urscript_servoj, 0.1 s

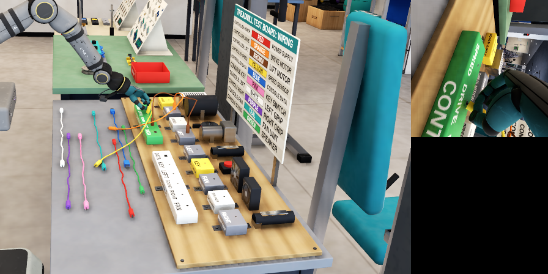R joints -10 53 4 93 24 -24 -81, 645 100 857, 54 -49 -68, 67 75 0, 0, tips 15 36 89, 16 43 91, 6 36 59. Torso joints 578. Base. Camera 352 -1775 1542, 25 89 -38, 97 -24 7
servoj([-0.1831, 0.9221, 0.0780, 1.6166, 0.4151, -0.4222, -1.4068])
rq_move(255)
set_thumb([0.015, 0.036, 0.089])
set_index([0.016, 0.043, 0.091])
set_middle([0.006, 0.036, 0.059])
set_torso([0.578])
set_base([0.000, 0.000, 0.0000])

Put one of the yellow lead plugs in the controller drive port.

servoj([-0.1825, 0.9039, 0.0718, 1.6206, 0.4185, -0.4080, -1.4099])
rq_move(249)
set_thumb([0.015, 0.026, 0.091])
set_index([0.015, 0.052, 0.091])
set_middle([0.005, 0.036, 0.061])
set_base([0.000, 0.000, -0.0003])
